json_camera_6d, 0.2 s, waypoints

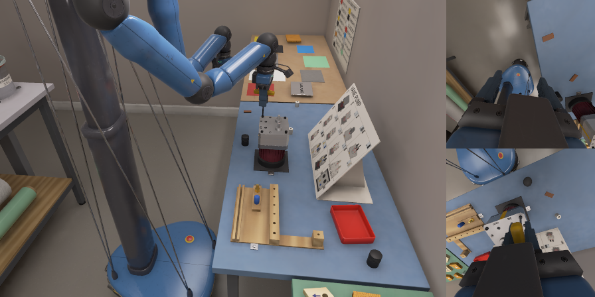R 155 -181 1239, 2 80 59, 29 -57 77, 19. L 4 -322 1548, 2 81 58, 82 32 -48, 77. Base. Camera 1650, -3 -81 -59
{"right": {"position": [0.155, -0.181, 1.239], "rotation": [-0.958, -0.157, 0.241, 0.287, -0.573, 0.767], "gripper": 0.019}, "left": {"position": [0.004, -0.322, 1.548], "rotation": [0.575, -0.490, 0.655, 0.818, 0.320, -0.479], "gripper": 0.077}, "base": [0.000, 0.000, 0.000]}

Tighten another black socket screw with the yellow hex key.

{"right": {"position": [0.155, -0.181, 1.239], "rotation": [-0.707, -0.409, 0.577, 0.707, -0.435, 0.558], "gripper": 0.000}, "left": {"position": [0.004, -0.322, 1.547], "rotation": [0.575, -0.490, 0.655, 0.818, 0.320, -0.479], "gripper": 0.077}, "base": [0.000, 0.000, 0.000]}
